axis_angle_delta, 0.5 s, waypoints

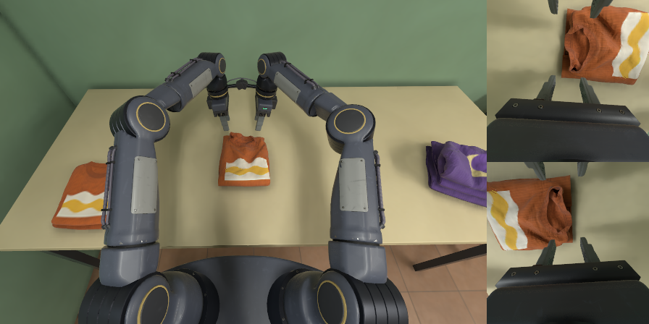R 642 -57 103, -6 13 -99, 100 0 -6, 48. L 642 63 102, -8 -14 -99, -100 0 8, 48. Base. Head 0 54. Camera 48 0 681, 58 0 -81, 0 -100 0

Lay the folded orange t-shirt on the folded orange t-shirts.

right position: -0.6 -0.2 -0.8; rotation: 1.00 0.06 0.04 1.5; gripper: 5.7
left position: -0.6 -0.1 -0.8; rotation: -0.92 -0.39 -0.02 1.1; gripper: 5.8
base: 0.0 0.0 0.0
head: 0.0 -0.1
